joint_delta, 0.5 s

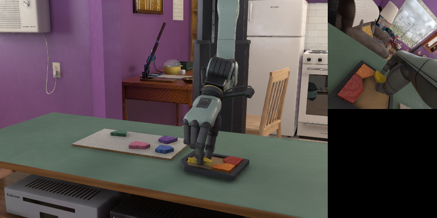R joints 11 21 84 -14 -64 20, 732 -153 42, 9 -5 -99, 87 -49 11, 19, tips 20 29 149, 20 82 150, 8 54 79, -13 50 70. Torso joints 674. Base. Camera 1691 -251 389, -98 -1 -22, -1 100 0

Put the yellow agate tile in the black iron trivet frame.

R488503490462491548485t501505499i501495499m500499501 B500500500
